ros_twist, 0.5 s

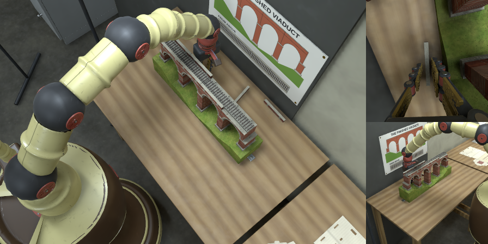R 739 116 35, 0 0 -100, -99 16 0, 22. Base. Camera 223 -429 1298, 22 31 -93, 78 -63 -3

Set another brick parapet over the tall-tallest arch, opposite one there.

twist: {linear: {x: -0.001, y: 0.000, z: -0.006}, angular: {x: 0.00, y: 0.00, z: 0.00}}
gripper: {position: 0.000}
cmd_vel: {linear: {x: 0.000, y: 0.000}, angular: {z: 0.000}}
